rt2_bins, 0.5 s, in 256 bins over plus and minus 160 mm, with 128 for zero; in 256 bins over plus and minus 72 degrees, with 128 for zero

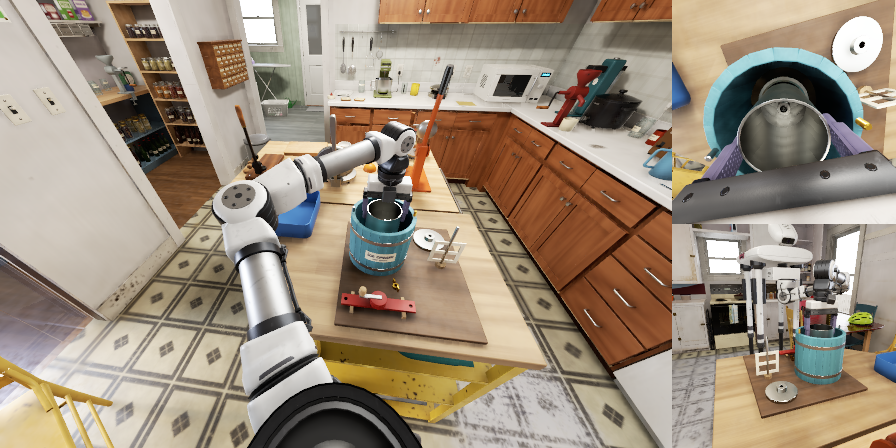R 767 -147 182, 1 -1 -100, -14 -99 0, 99. Base. Camera 255 -1 597, 75 -1 -66, -1 -100 0

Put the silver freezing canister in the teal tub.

0 128 128 96 128 128 128 49 128 128 128
